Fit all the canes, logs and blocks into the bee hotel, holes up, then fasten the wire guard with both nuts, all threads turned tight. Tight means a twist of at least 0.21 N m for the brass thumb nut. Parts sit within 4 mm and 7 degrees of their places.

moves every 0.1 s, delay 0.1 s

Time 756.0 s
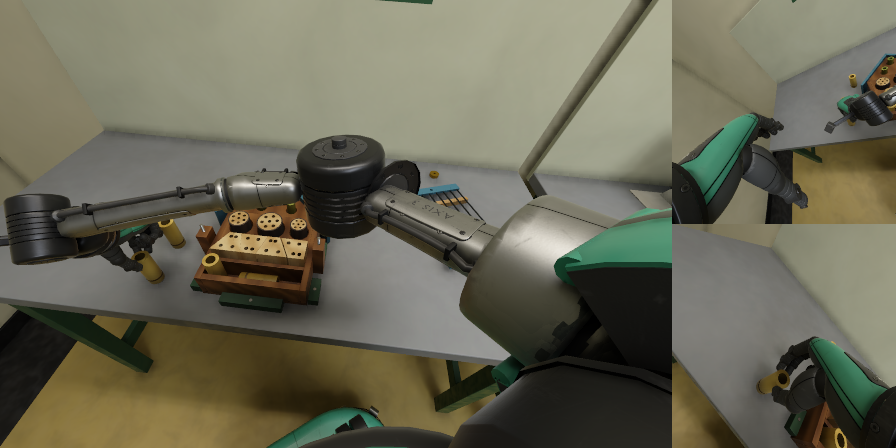C548 R412605324500600500476500597023t515529624i524567625m506567625r490540563l479539557e503547312 L384525275500600500531500405096t515512623i521394624m504394625r487393622l472396602e381525182 E472543

Rr500500497l500500498
Rr500500497l500500498
hold
Rr500501497l500501498
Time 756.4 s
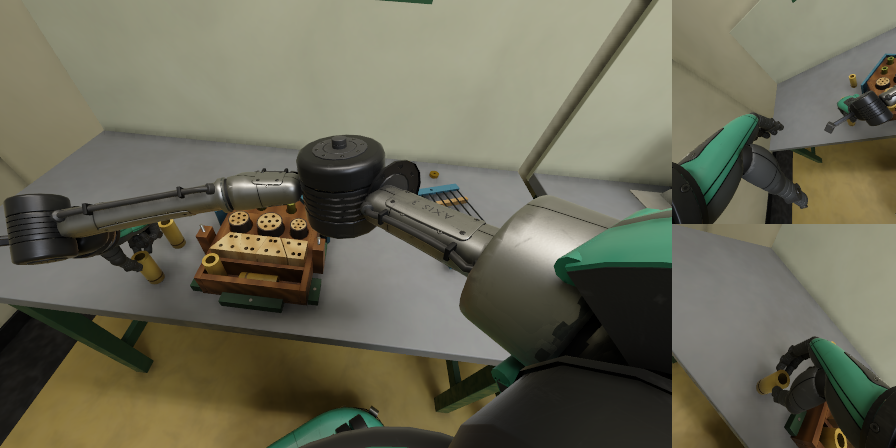C548 R412605324500600500476500597023t515529624i524566625m506567625r490540559l479540554e503547312 L384525275500600500531500405096t515512623i521394624m504394625r487393622l472396602e381525182 E472543

hold
hold
R500494500r500501499l500501499
R500485500
R500470500
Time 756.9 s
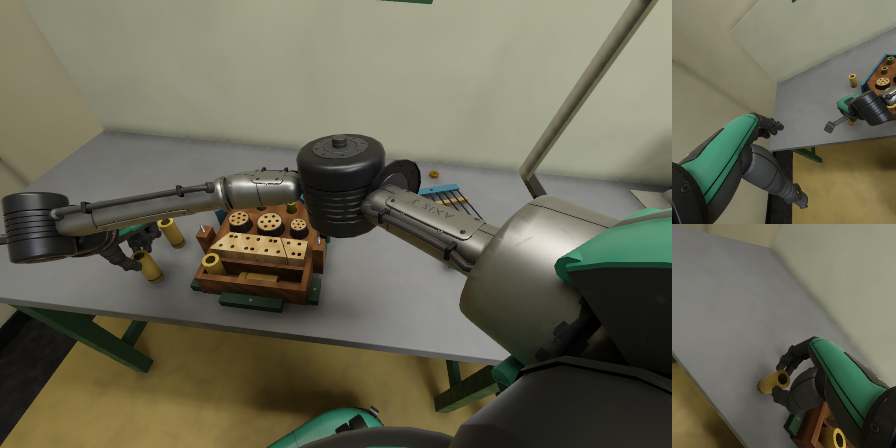C548 R412604324500600500476499597023t515529624i524566625m506567625r490541557l478541552e503547312 L384525275500600500531500405096t515512623i521394624m504394625r487393622l472396602e381525182 E472543

R501457499t500512497r499501499
R505445500e504473508
R513441499e510462512
R532453498e525468520
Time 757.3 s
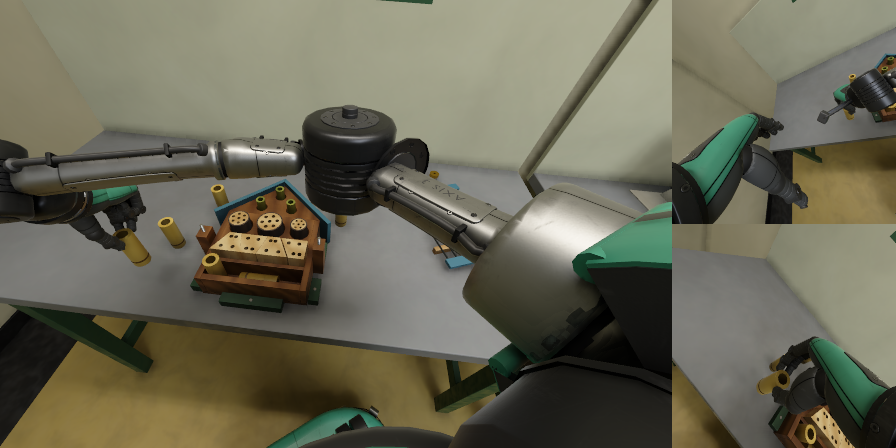C548 R414586324500600501476499597023t514529624i524566625m506567625r490542556l478542551e504540315 L384525275500600500531500405096t515512623i521394624m504394625r487393622l472396602e381525182 E472543

R552472496e544483527
R565489496e554496528
R568497497e556501523
R567502496e558503518
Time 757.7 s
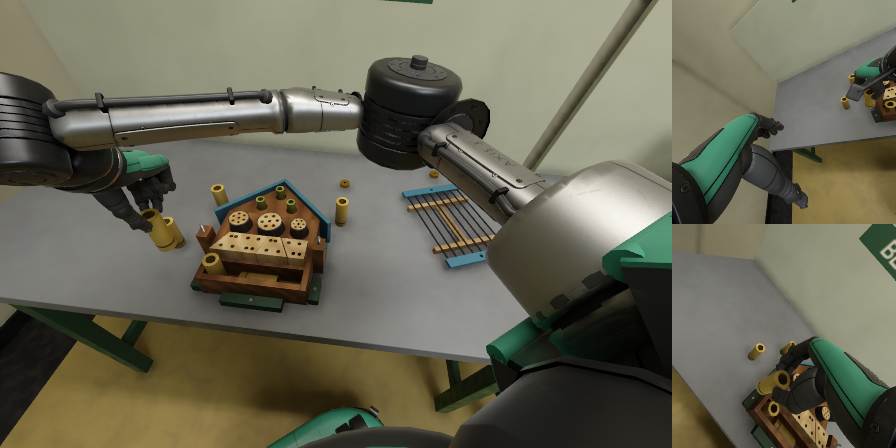C548 R434575323499600501476499597023t514529624i524566625m506567625r490542556l478542551e519531324 L384525275500600500531500405096t515512623i521394624m504394625r487393622l472396602e381525182 E472543

R563505495e557504513
R553511496
R540516497
R523516498
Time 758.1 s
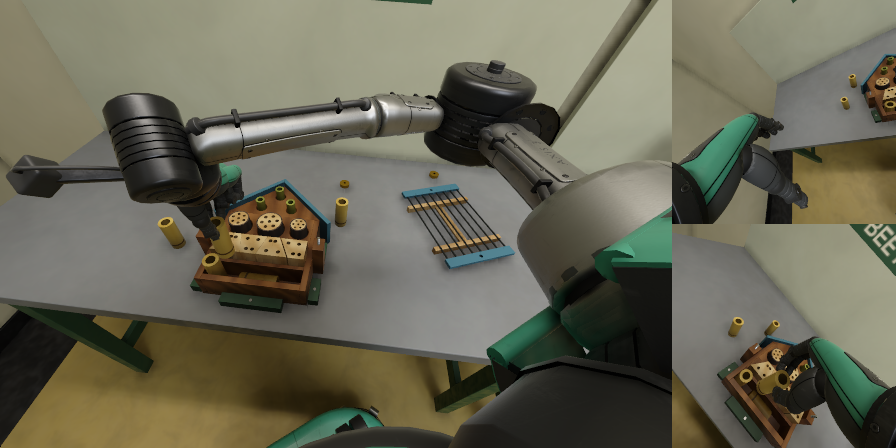C548 R458578321499600501476499597023t514529624i524566625m506567625r490542556l478542551e541533330 L384525275500600500531500405096t515512623i521394624m504394625r487393622l472396602e381525182 E472543

R510512499
R502508500
R500504500
R500502500
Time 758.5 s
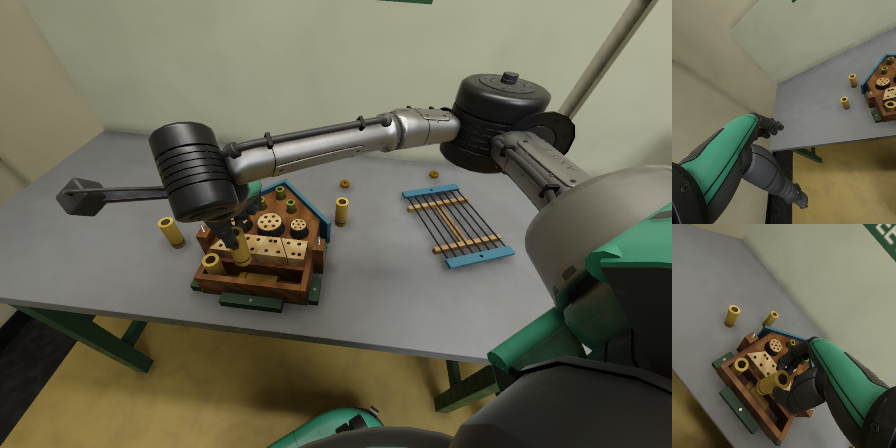C548 R462582321500600500476500597023t514529624i524566625m506567625r490542556l478542551e547536330 L384525275500600500531500405096t515512623i521394624m504394625r487393622l472396602e381525182 E472543

hold
hold
hold
R501502499
R501504499501500500500
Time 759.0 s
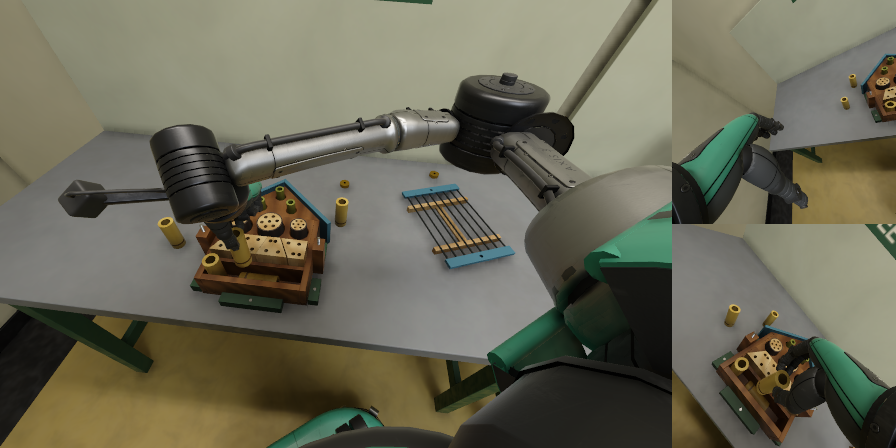C548 R462583321500600500476500597023t514529624i524566625m506567625r490542556l478542551e547536330 L384525275500600500531500405096t515512623i521394624m504394625r487393622l472396602e381525182 E472543

R501508499
R500511499501500500500
R499512500
R497511500t502512497r500501500l500500499
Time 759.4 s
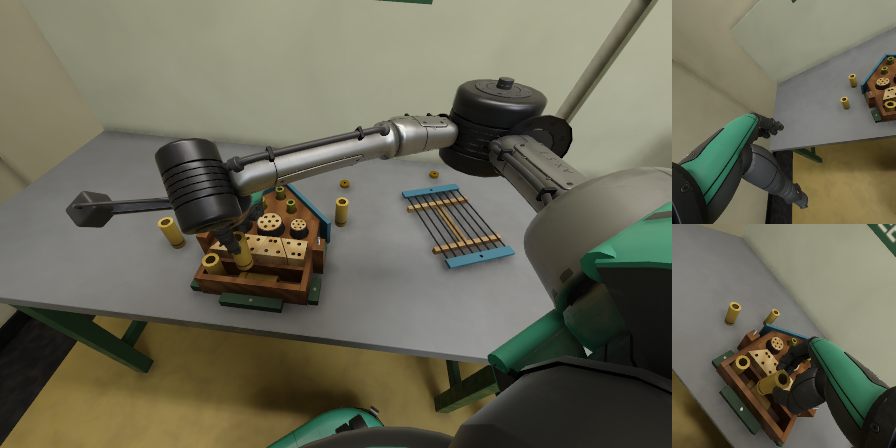C548 R462586321500600501476499597023t514529624i524566625m506567625r490542556l478542551e547538330 L384525275500600500531500405096t515512623i521394624m504394625r487393622l472396602e381525182 E472543

R497507500
R498505500
hold
hold
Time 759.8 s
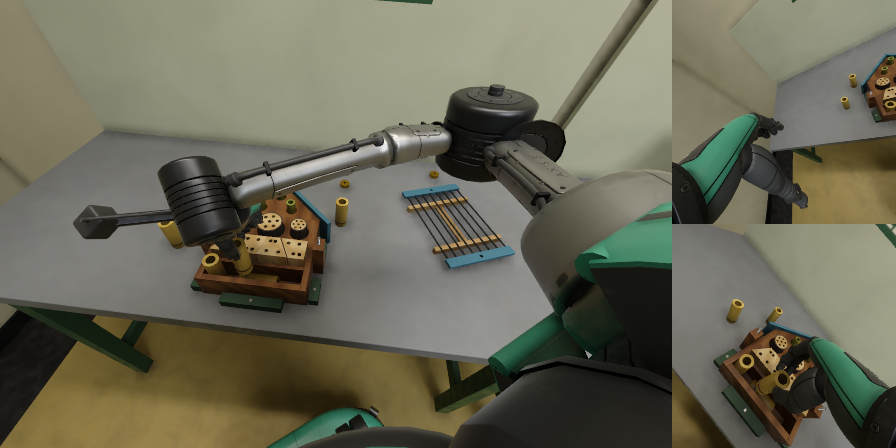C548 R461589321500600501476499597023t515528624i524566625m506567625r490543556l478542551e546539330 L384525275500600500531500405096t515512623i521394624m504394625r487393622l472396602e381525182 E472543

hold
R500501500
R500504501
R500506501
R500508501
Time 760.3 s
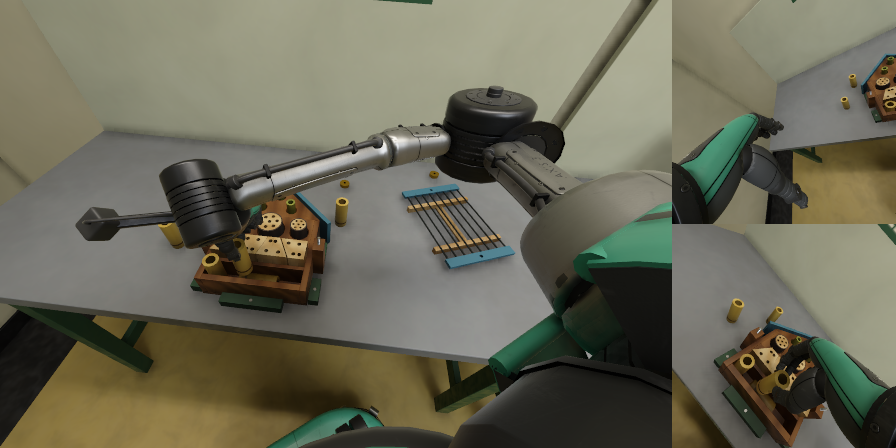C548 R461590321500600501476499597023t515528624i524566625m506567625r490543556l478542551e546540330 L384525275500600500531500405096t515512623i521394624m504394625r487393622l472396602e381525182 E472543

R500508500e500501500
R500507500
R500503500
hold
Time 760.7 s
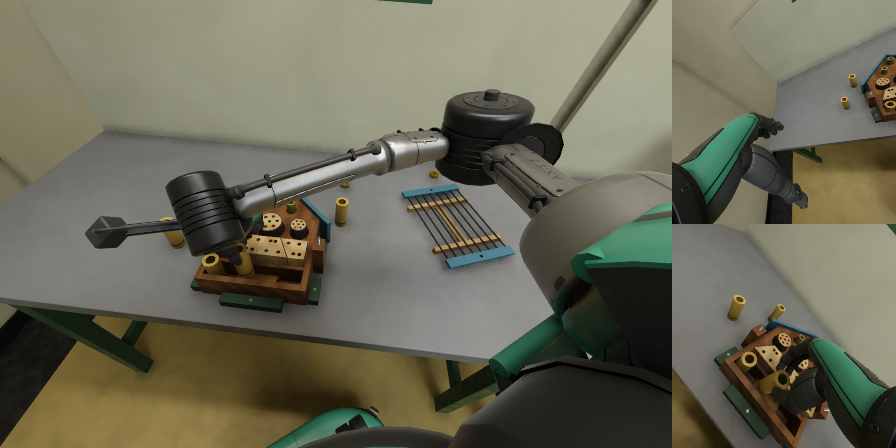C548 R461593321500600501476499597023t515528624i524566625m506567625r490543556l478542551e546541330 L384525275500600500531500405096t515512623i521394624m504394625r487393622l472396602e381525182 E472543

hold
R500504500500500501500
R500509499
R501514499
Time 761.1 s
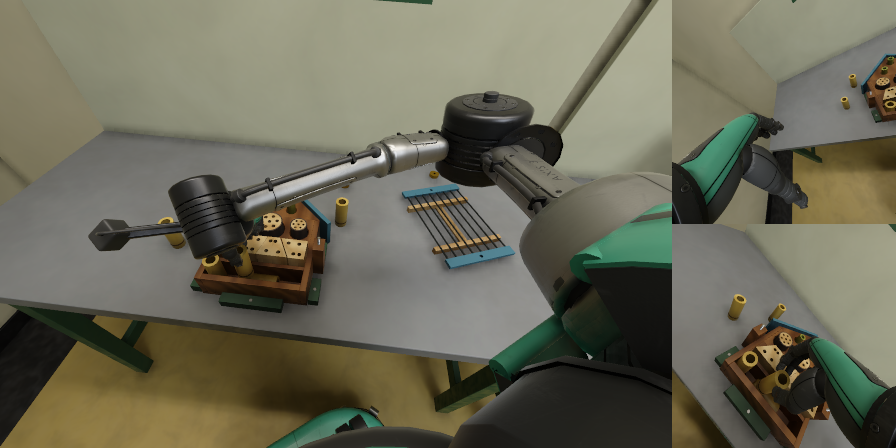C548 R461595321499600501476498597023t515528624i524566625m506567625r490543556l478542551e546541330 L384525275500600500531500405096t515512623i521394624m504394625r487393622l472396602e381525182 E472543

R501515500
R501512500
hold
R500503500
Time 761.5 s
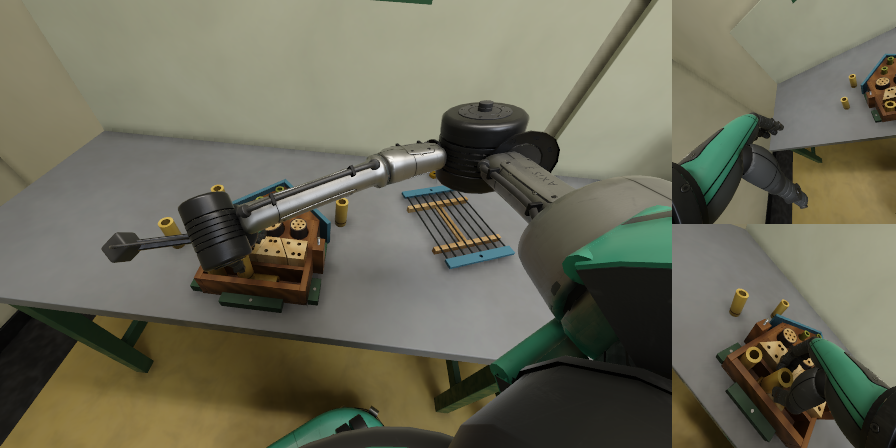C548 R461599321499600502476498597022t515528624i524566625m506566624r490543556l478542551e546543329 L384525275500600500531500405096t515512623i521394624m504394625r487393622l472396602e381525182 E472543

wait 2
R500497500
R500491500
R500483500e500490502
R501479500e501487502
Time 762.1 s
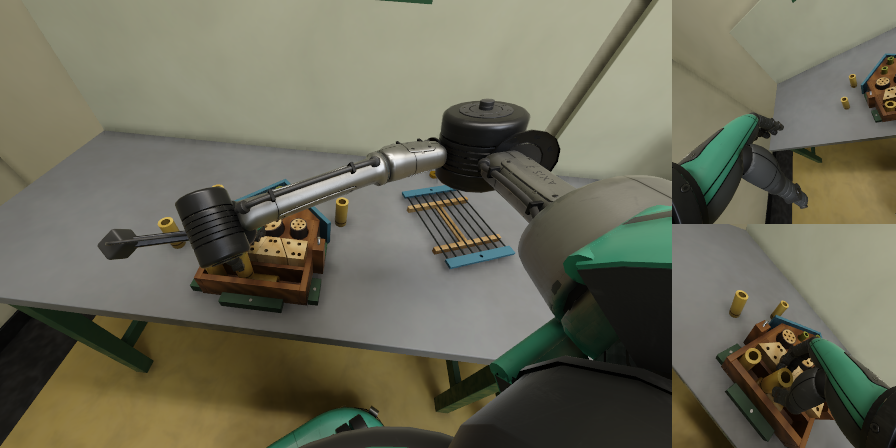C548 R461597321499600501476499597023t515528624i524566625m506566624r490543556l478542551e546543329 L384525275500600500531500405096t515512623i521394624m504394625r487393622l472396602e381525182 E472543

R500482500
R500488500
R500495499
R500497500
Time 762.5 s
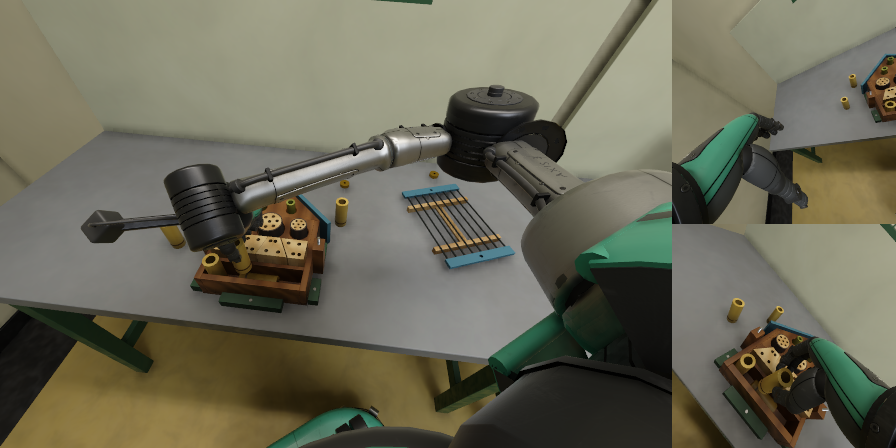C548 R461591321499600501476498597023t515528624i524566625m506566624r490543556l478542551e546539330 L384525275500600500531500405096t515512623i521394624m504394625r487393622l472396602e381525182 E472543

hold
R500499500
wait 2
R500492500
R499483501
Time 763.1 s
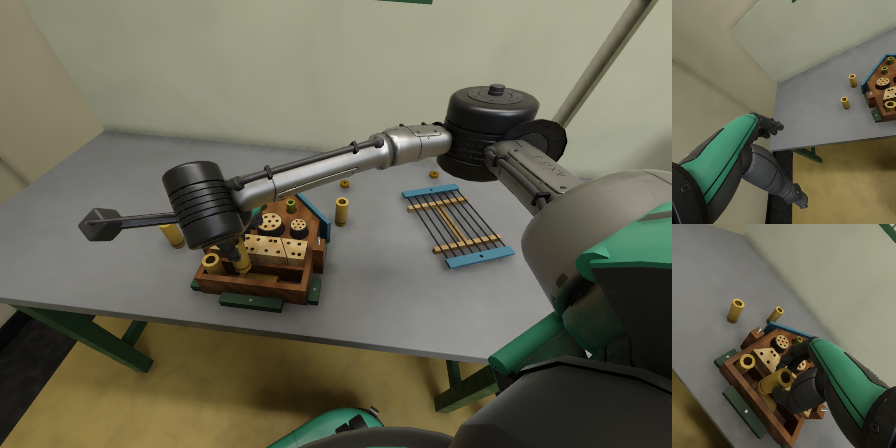C548 R461590321499600501476499597023t515528624i524566625m506566624r490543556l478542551e546539330 L384525275500600500531500405096t515512623i521394624m504394625r487393622l472396602e381525182 E472543

R493470504
R485464509
R469470518
R454483525e464489496
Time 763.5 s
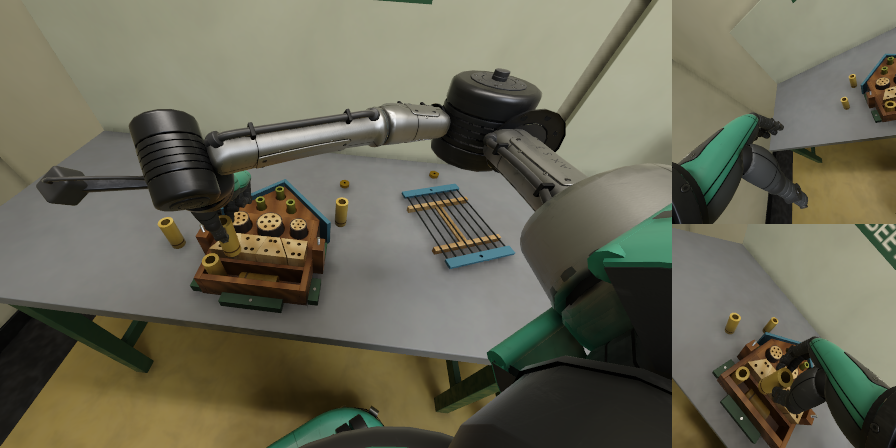C548 R457578324499600501476498597023t515528624i524566625m506566624r490543556l478542551e544535330 L384525275500600500531500405096t515512623i521394624m504394625r487393622l472396602e381525182 E472543

R443494523e454493492
R439498514500500501500e450496488
R438501499e445499482
R440504487e443500476
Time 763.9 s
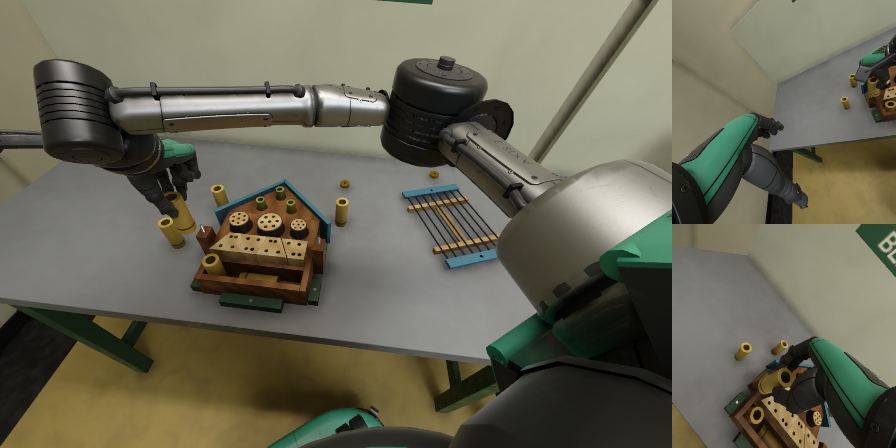C548 R434576331499600500476499597022t515528624i524566625m506566624r490543556l478542551e527532327 L384525275500600500531500405096t515512623i521394624m504394625r487393622l472396602e381525182 E472543

R446515481e450505474
R457530482e460513475
R475546489e479521484
R490553496e492525491
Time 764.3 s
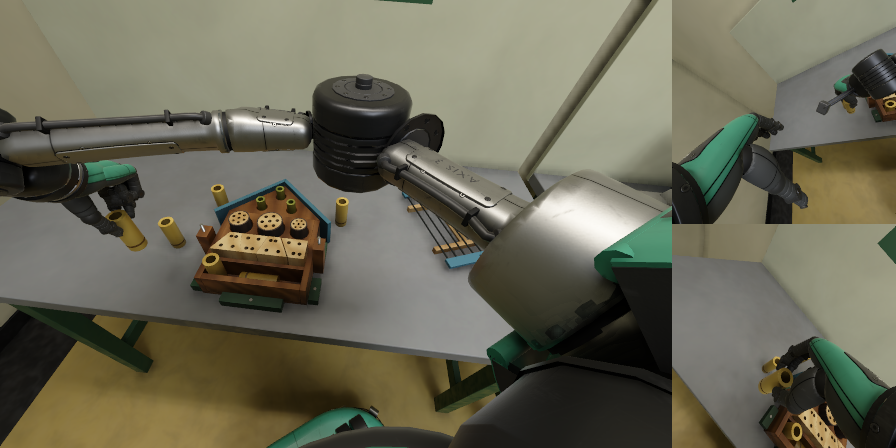C547 R414584325499600501476499597022t515528624i524566625m506566624r490543556l478542551e506534317 L384525275500600500531500405096t515512623i521394624m504394625r487393622l472396602e381525183 E472543

R500551500e499524496
R501540500e501523496
R501526500e502520497
R500515499e502515498
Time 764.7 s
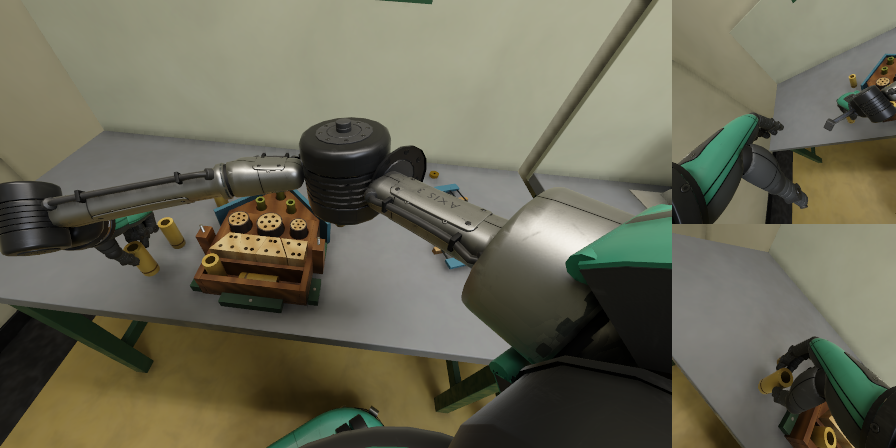C548 R413602324499600501476499597022t515528624i524566625m506566624r490543556l478542551e504543314 L384525275500600500531500405096t515512623i521394624m504394625r487393622l472396602e381525182 E472543

R500507499m501496499e500508498
R500503500
R500501500
R501501500
